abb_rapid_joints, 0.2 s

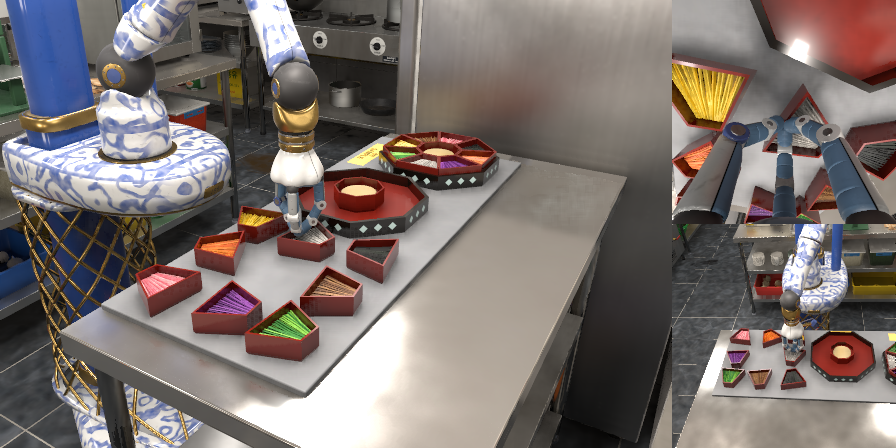R joints -22 36 -34 111 30 42 -22, 490 -41 52, 0 0 -100, 99 -15 0, 0, tips 0 -8 146, 5 5 145, -5 4 146. Torso joints 531. Base. Camera 1044 -851 549, -45 77 -45, 86 51 0
MoveAbsJ [-21.7,36.4,-34.2,111.0,29.9,41.9,-21.7], vmax, fine, tool0;
g_MoveTo 0.0;
Set_thumb [0.0,-8.4,146.1];
Set_index [5.4,4.9,145.3];
Set_middle [-5.0,4.3,146.1];
Set_torso [531.1];
Set_base [0.0,0.0,0.0];

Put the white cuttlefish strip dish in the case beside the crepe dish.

g_MoveTo 41.1;
Set_thumb [0.0,21.7,123.5];
Set_index [-27.8,-16.0,110.7];
Set_middle [27.6,-16.6,111.4];
Set_base [0.0,0.1,0.0];
